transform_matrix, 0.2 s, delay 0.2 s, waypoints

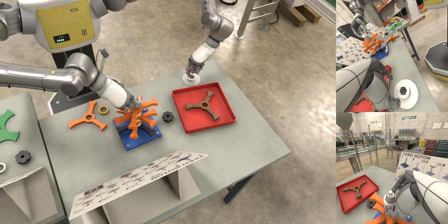R 641 100 207, -14 52 -84, 96 26 0, 21, tips 14 24 134, 17 74 136, 7 49 68, -11 47 60. L 504 456 71, 0 0 -100, -26 96 0, 36, tips 13 -15 134, 16 -87 136, 7 -47 80, -11 -44 71. Base. Camera 1185 -99 997, -47 30 -83, 46 89 6
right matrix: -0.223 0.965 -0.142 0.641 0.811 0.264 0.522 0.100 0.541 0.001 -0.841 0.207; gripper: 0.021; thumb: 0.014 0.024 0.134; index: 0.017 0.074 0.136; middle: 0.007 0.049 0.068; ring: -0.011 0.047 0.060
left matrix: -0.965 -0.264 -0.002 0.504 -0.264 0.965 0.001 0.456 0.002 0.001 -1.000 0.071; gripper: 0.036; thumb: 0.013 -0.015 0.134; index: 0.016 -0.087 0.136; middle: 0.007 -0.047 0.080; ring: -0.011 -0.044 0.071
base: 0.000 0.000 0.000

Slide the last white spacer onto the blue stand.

right matrix: -0.219 0.966 -0.139 0.640 0.814 0.260 0.520 0.100 0.539 0.001 -0.843 0.175; gripper: 0.005; thumb: 0.017 0.046 0.128; index: 0.020 0.053 0.129; middle: 0.007 0.048 0.068; ring: -0.011 0.046 0.061
left matrix: -0.964 -0.265 0.003 0.504 -0.265 0.964 0.000 0.456 -0.003 -0.001 -1.000 0.072; thumb: 0.012 -0.014 0.134; index: 0.017 -0.086 0.136; ring: -0.011 -0.044 0.070
